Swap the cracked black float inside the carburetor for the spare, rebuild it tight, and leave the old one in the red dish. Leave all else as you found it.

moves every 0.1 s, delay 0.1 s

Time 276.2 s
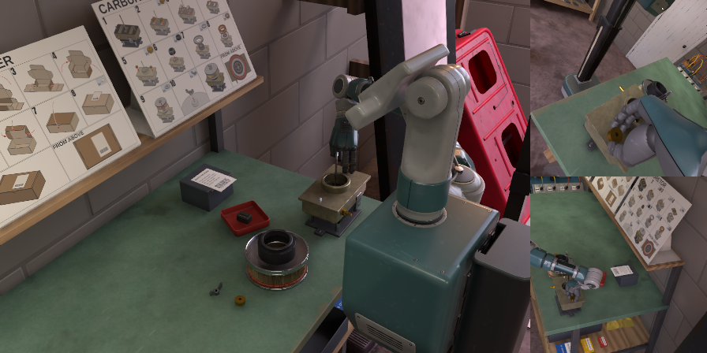C534 R551713578503600498482499402016t514529624i524562625m506560625r490543556l478542551e584645534

hold
hold
R501499497
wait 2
R501499497501512501500
R501499497503525503500
R501499497503539503500
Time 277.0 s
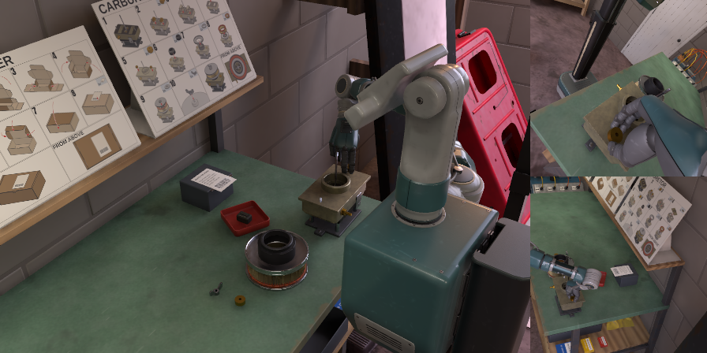C534 R551713578502600499470499405016t514529624i523561625m506560625r490543556l478542551e587645533

R501499498501550501500t505520494m500493497
R501498498500555501500
R501498498500556501500
R501498498500554502500
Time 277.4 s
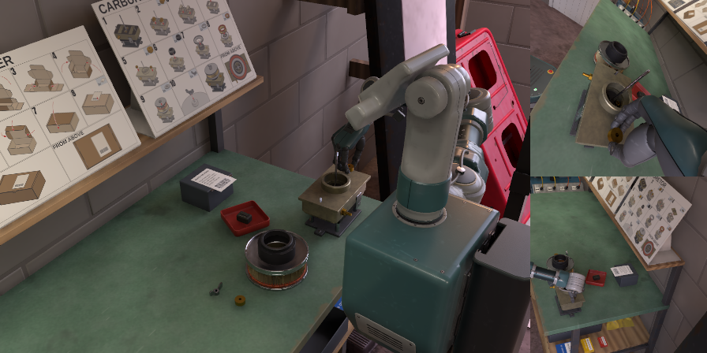C534 R551713578501600500414501449017t514529624i523561625m506560625r490543556l478542551e609646527

R501499497500552501500
R501499497500548501500
R501498497500542501500
R501499497500539501500
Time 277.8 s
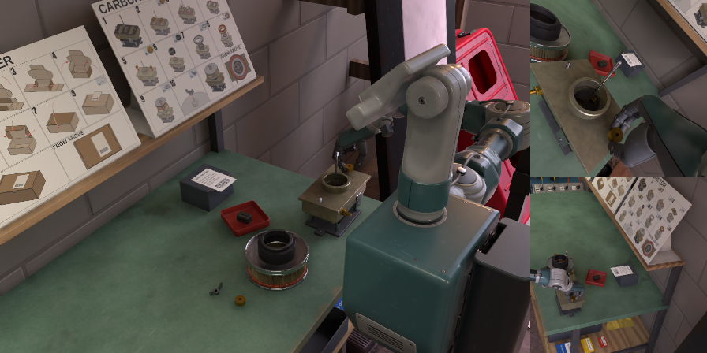C534 R551713578501600500402501520016t514530624i524562625m506561625r490543556l478542551e627648517

R501499497500538501500
R501498497500537501500e507504491
R500499497500536500500
R500499497500537500500t505518494m500490496
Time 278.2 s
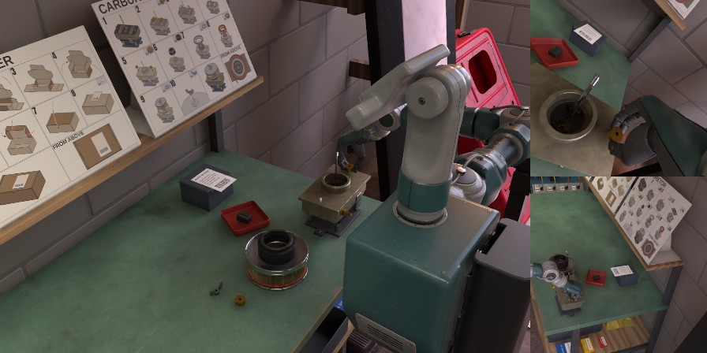C534 R552713578500600499428500569016t514530624i524562626m506561625r490543556l478542551e634650512

R500498497500539500500
R500498497500541500500
R499498497500546500500
R499498497500552500500
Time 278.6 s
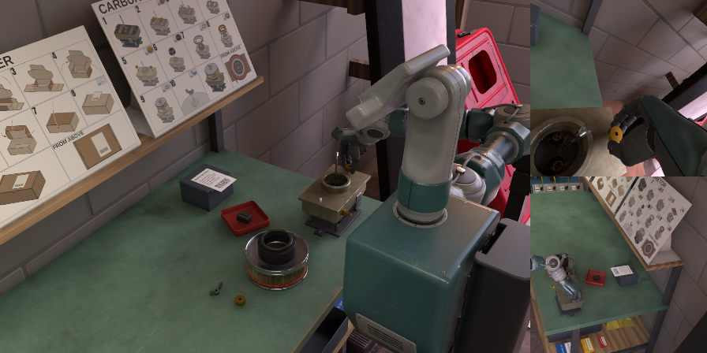C534 R552713578500600500479500598016t516530624i524563626m506561625r490543556l478542551e631649514

R499498498500556500500e459492527
R499498498499556500500
R499498498499556500500
R499498498499556500500
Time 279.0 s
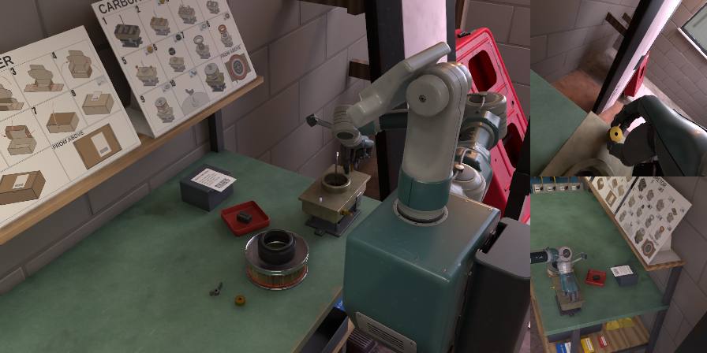C534 R552713578499600500557501582016t516530624i524562626m506560625r490543556l478542551e616647524

R499498498499556500500
R499498498499556500500
R499498498499556500500
R500498498499553500500
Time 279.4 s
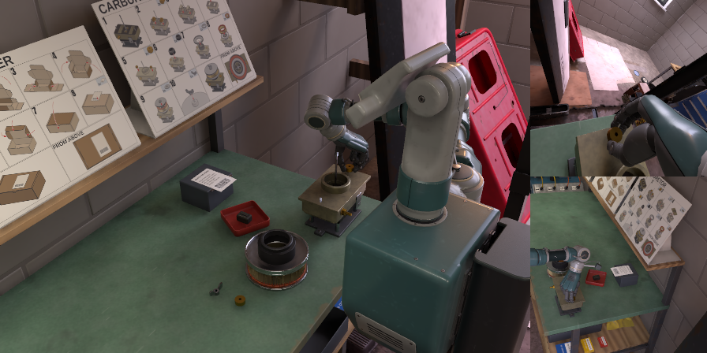C534 R552713578499600500599501513017t516529624i524562625m506560625r490543556l478542551e598648531

R500498498499533500500
R500498499500512500500
Rt502520494i498488496m499493497
hold
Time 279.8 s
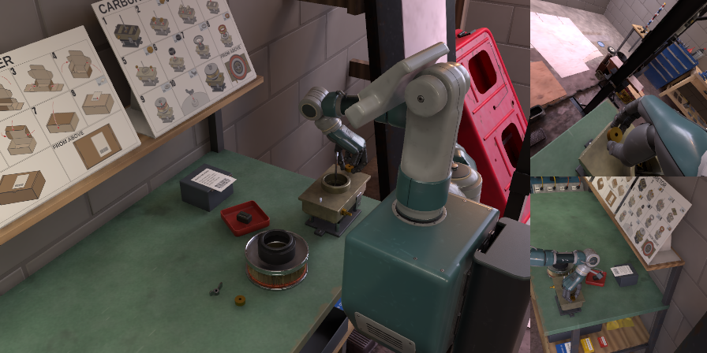C534 R552713578500600500596500473017t516529624i524562625m506559625r490543556l478542551e589650533

R500498498500498500500t502515496i499491498m500495498
R500498498500489500500t501505499i500497499m501498499
R500498499500476500500t500499500i500501500m501500500
R500498499501461500500t500499500m500501500
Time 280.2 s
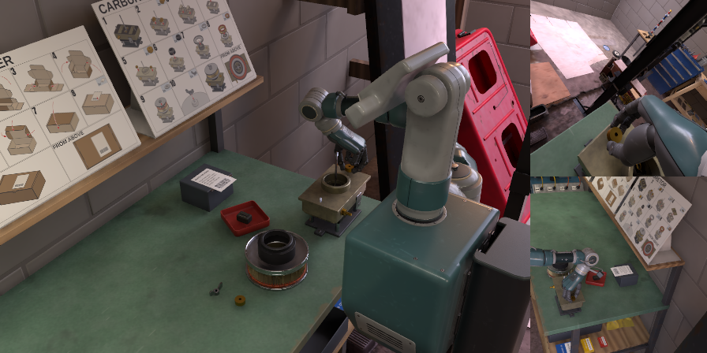C534 R552713578500600500599500485018t516528624i524562626m506560625r490543556l478542551e590650533

R500498499501450500500t500498500i499502500m500502500
R500498499501446500500t500498500i500502500m500502500
R500499499501445499500t500495499i500506499m500507499r500499501l500499501
R500500499501445499500t500495499m500510499r500498504l500500503
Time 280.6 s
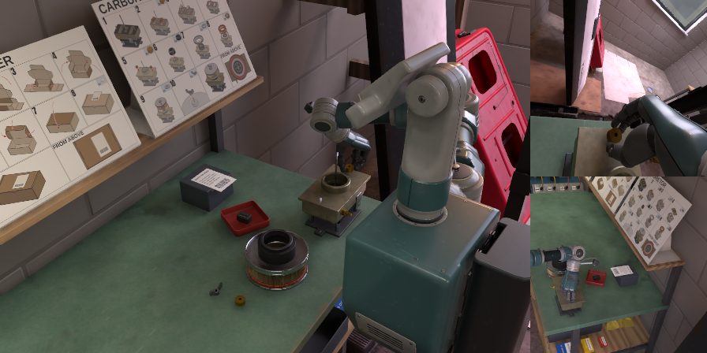C534 R552713578499600500583500555024t515526624i524565626m506563626r490543556l478542551e603648530

R500500498501445500500t500497500m500507500r500499503l500499504
R500499498501445500500i500502500r500499507l501498505
R501499498501445500500t500501501
R501499498501449500500r500499505
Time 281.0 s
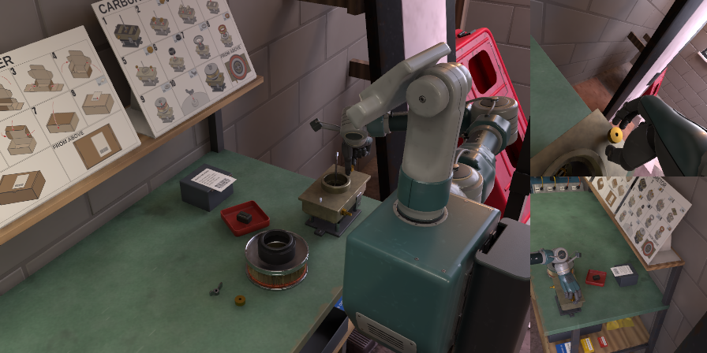C534 R552713578500600500515500599034t515522624i524570625m506571625r490541562l478540556e621648521

R501500498501454500500r500500502l500500502
R500500498500458500500r500500502e517500486
R500500499500462500500
R500499500500465501500l501500501
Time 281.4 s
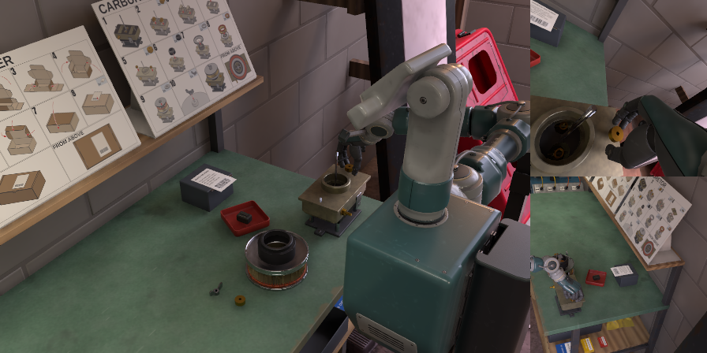C534 R551713577501600500449500586033t515523625i524571625m506571625r490540566l478540559e632647513

R501499500500466501500
R501499499500466500500l501499501
R500499499500466500500
R499499499500464500500
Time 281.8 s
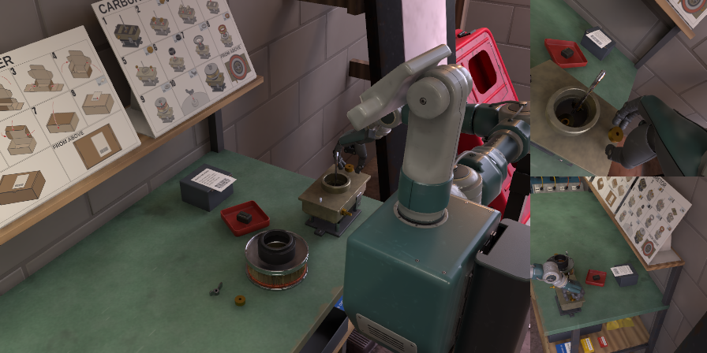C534 R552713578501600500413501550033t515523625i524571625m506571625r490540567l479539560e633647513

R499499498501461500500
R499499498501457500500
R499499498500452500500
R499499498500448499500
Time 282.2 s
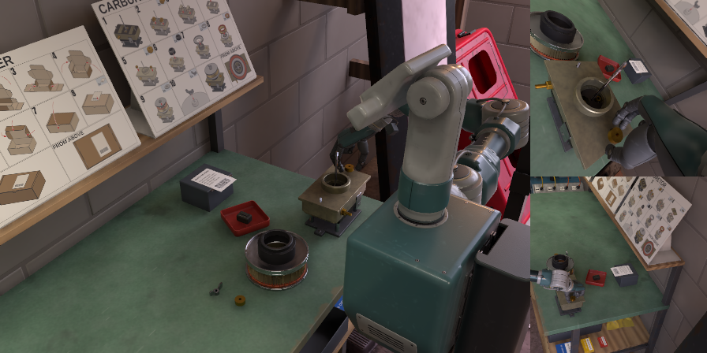C534 R551713578500600500400500491033t515523625i524571625m506571625r490540567l479539560e626648518

R500499498501445499500
R500499497500444499500e441496526
R500500497500444499500
R500497499501444499500e439497516
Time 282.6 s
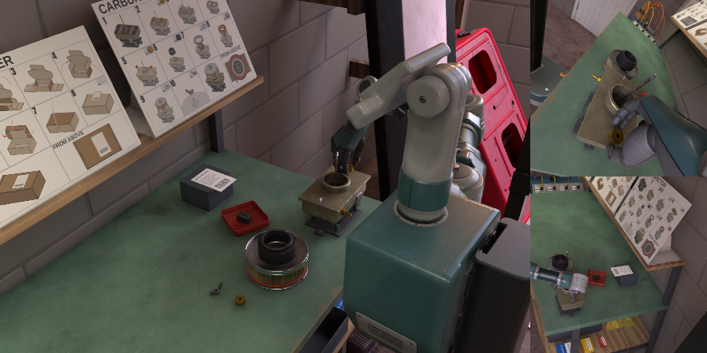C534 R551713578499600500438500421033t515523625i524571625m506571625r490540567l479539560e605649529

R502500497500459498500
R501499497500481498500
hold
Rm500503501
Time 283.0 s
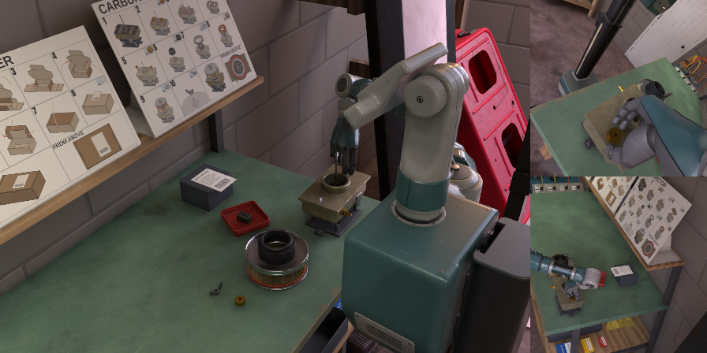C534 R551712578499600500482499402032t515523625i524571625m506570625r490540567l479539560e589648533

hold
Rm500501500
hold
R499500498
hold
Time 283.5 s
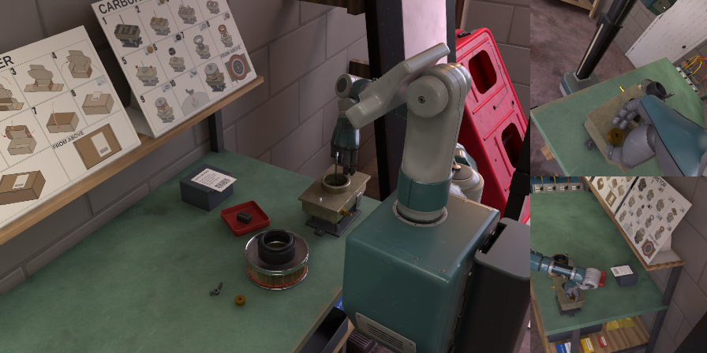C534 R552712578500600500482500402033t515523625i524571625m506571625r490540567l479539560e588648533

hold
Rt500502499i500501500m500500501
Rt500506499i500496500m500496500
Rt499505500m500495500
Rm500495499
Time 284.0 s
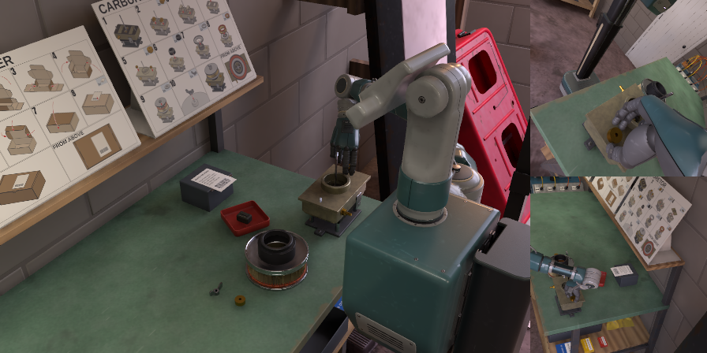C534 R551713578500600500482500402028t516526624i524569625m506568625r490540567l479539560e588649533

R501499498501501500500t500498500i500496500m500495500
Ri500496500m500495500
R501499497500501500500i500496500m500496500
R500499497500502500500t500499500i500496500m500495500
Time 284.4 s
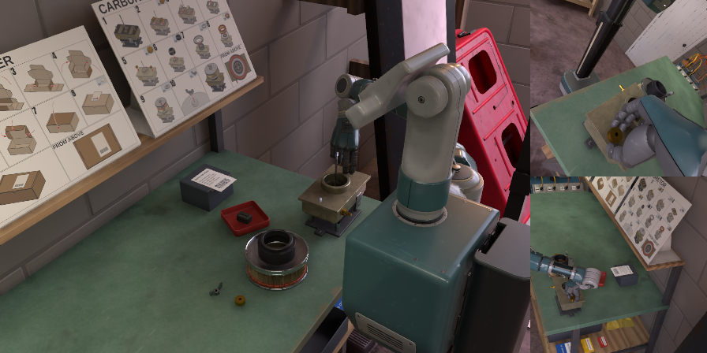C534 R551713578500600501481500402023t515525624i524564625m506562625r490540567l479539560e589648533

R500499498500504500500i500496500m500501500
R500499499500511500500i500498500m500501500
R500499499500521500500t500506499m500497498r500500499l500500499
R500499498500536501500t501513497i499496498m500493497r500500497l500500498e532498493
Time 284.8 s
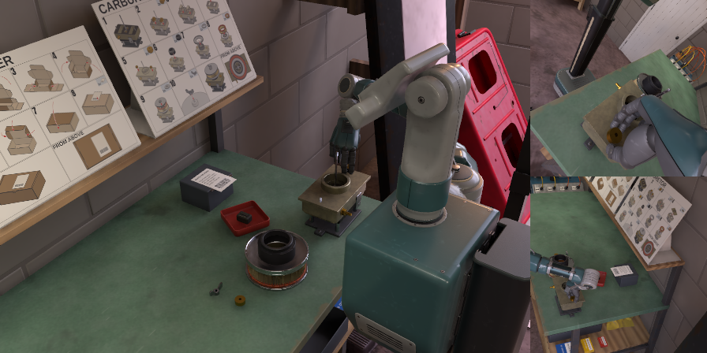C534 R551713578500600500468500405023t515524624i524562626m506562625r490540567l479539560e590649533

R500499498500548501500t501519495i498492497m499490496l501500497
R501499498500554501500t502519495i498491497m499491497r500500497
R501499498500556501500i498490497m499491497r500500497l501501497
R500499498500555501500r500500497
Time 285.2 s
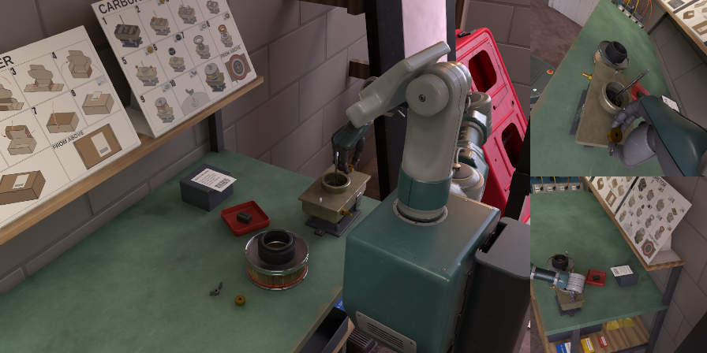C534 R551713578501600500414501449017t514529624i524562625m506560625r490540563l479539557e609648527

R500499498500553501500m500491496r500500497l500500498
R501499498500547501500t504518495r500500497l500500498
R501499497500541501500
R500499497500538501500r500501497l500501498
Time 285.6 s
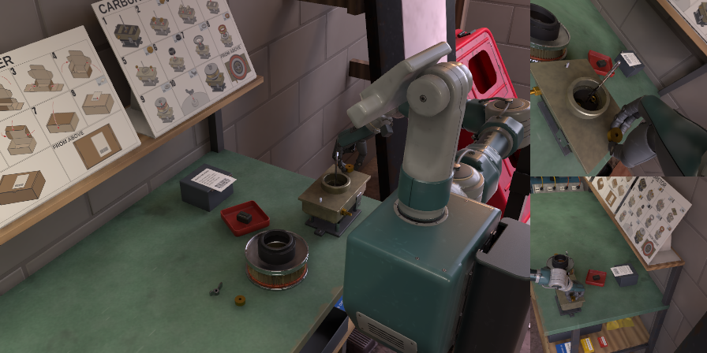C534 R551713578501600500402501521017t514529624i524561625m506560625r490540560l479540554e627647517

R500499497501536501500e512501489
R500499497501535501500
R500499497500535500500r500501499l500501499
R499500497499536500500
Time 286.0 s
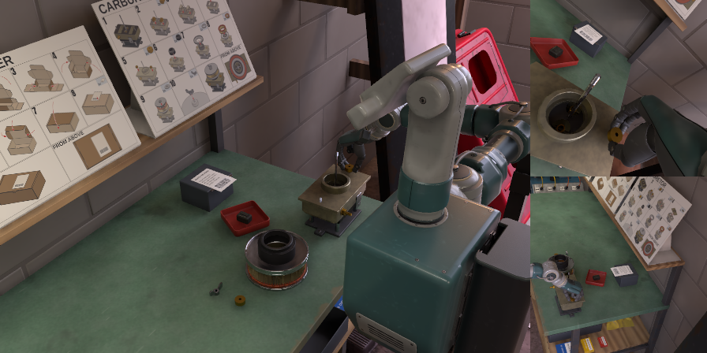C534 R551713578500600500427500568017t514529624i524562625m506560625r490541557l478541552e633647512

R499500497500537500500
R499499497500538500500t505517495m500490496r500501499l500501499
R499499498500544500500
R499499498500551500500
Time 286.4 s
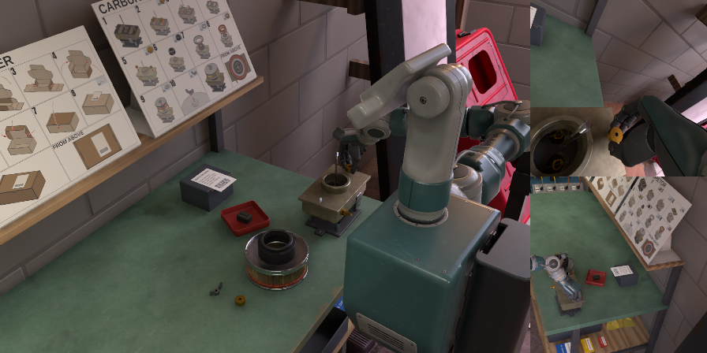C534 R552713578499600499476501597017t514529624i524562625m506560625r490542556l478542551e631647514

R499499498500555500500
R498499498500556500500
R498499498499556500500
R498499499499556500500e452493523
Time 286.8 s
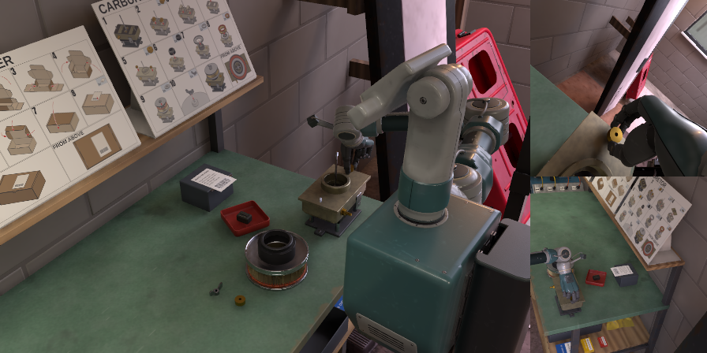C534 R552713578499600500554500584017t515529624i524562625m506560625r490542556l478542551e617650524

R499499499499556500500
R499499499499556499500
R499499499499556500500e458505512
R499499499499555500500
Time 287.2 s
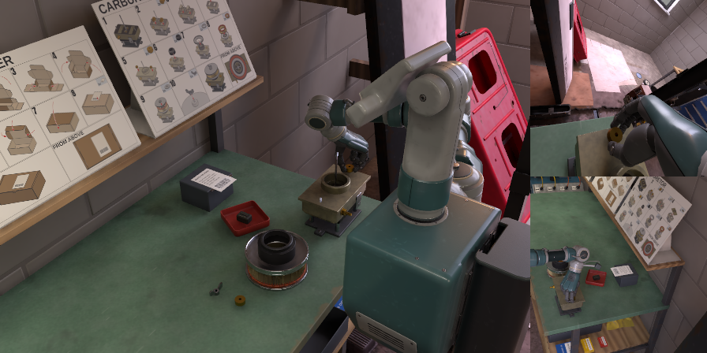C534 R552713578499600500599501517017t514529624i524562625m506560625r490542556l478542551e598649531

R499499499499537500500
R499499499499515500500
R500499499500503500500
hold
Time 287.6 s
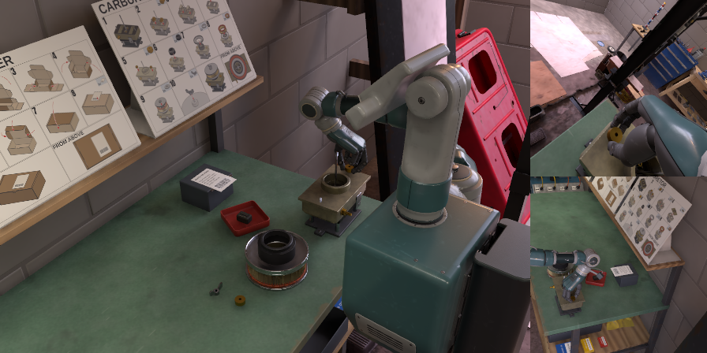C534 R552713578499600500596500473017t514529624i524562625m506560625r490542556l478542551e589650533

Rt504515495i498491497m500492496r500501500
R499499499500490500500t502506499i499496499m500496499
R499499499501478500500t500499500i500501500m500501500r500499500
R500499500501464500500i500501500m500501500r500499500
R500499500501452499500t499498500i500501500m500502500e528493494
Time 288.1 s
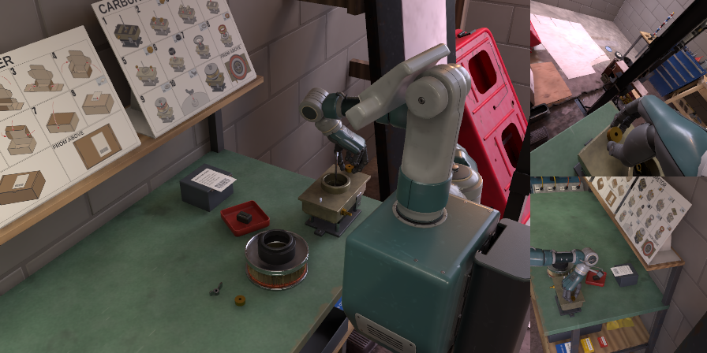C534 R552713578499600500599501487019t515528624i524563626m506561625r490543556l478542551e591650533

R499499500501445499500t500498500i500502500m500502500
R499499499501444499500t500496500i500505500m500504500
R500499498501444499500t500495500i500507500m500509499r500498503l500499501
R500498498501444500500t500497500r500499506l501498505
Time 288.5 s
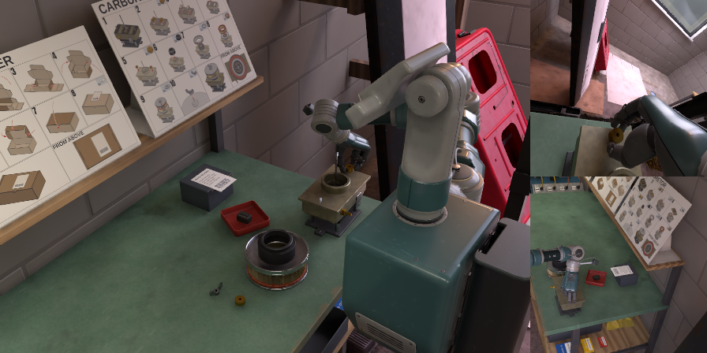C534 R552713579500600500580500560025t514526624i524566626m506564626r490542556l478542551e605648529

R500498498501445500500m500504500l501497505
R501499498501445500500t501500500r500500503l501498506
R501500498501448500500r500500502
R501499498501453500500r500500502l500500503
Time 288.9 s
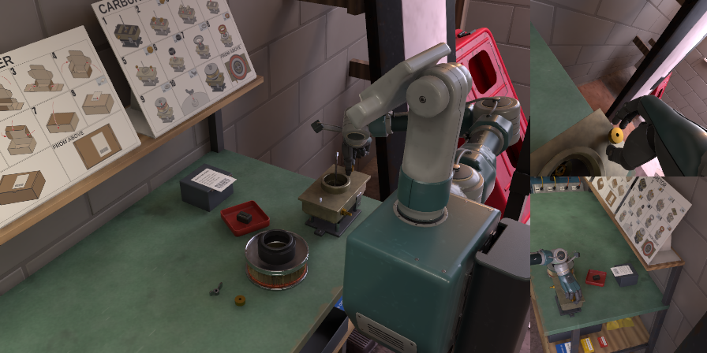C534 R551713578500600499509500600034t514522624i524571626m506571625r490541562l479539556e624648519

R500499499501457500500
R500499499500461500500r500500502
R501499499500465500500l500500501
R500499499500466501500r500500502
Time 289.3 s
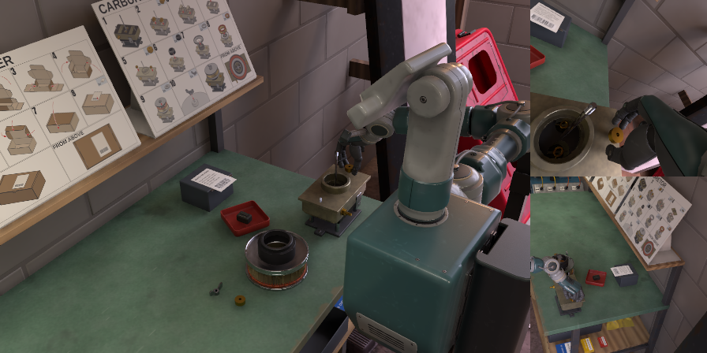C534 R551713578501600500445501584034t515523624i524571626m506571625r491541564l479539559e632647513

R500499500500466501500
R500499500501466500500
R500499499501465500500
R499499498500461500500
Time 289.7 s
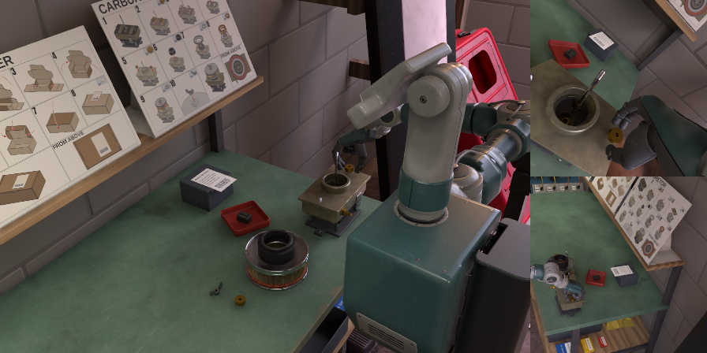C534 R551713578500600500411500546034t515523624i524571626m506571625r491541566l478539560e632647514

R499499498500457500500
R499499498501454500500
R499499498501449499500
R500499498500445499500e447499529
